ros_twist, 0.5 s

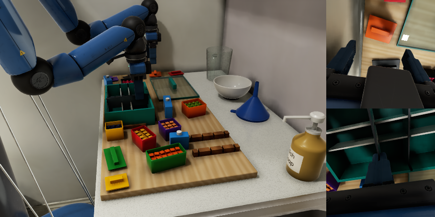R 433 -5 83, 2 0 -100, 0 100 0, 2. L 529 357 107, 0 0 -100, 0 -100 0, 94. Base. Camera 369 -827 445, 16 88 -45, 98 -18 -2

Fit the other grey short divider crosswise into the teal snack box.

right_twist: {linear: {x: -0.003, y: 0.000, z: -0.021}, angular: {x: 0.00, y: 0.01, z: 0.00}}
right_gripper: {position: 0.000}
left_twist: {linear: {x: 0.000, y: 0.000, z: 0.000}, angular: {x: 0.00, y: 0.00, z: 0.00}}
left_gripper: {position: 0.094}
cmd_vel: {linear: {x: 0.000, y: 0.000}, angular: {z: 0.000}}
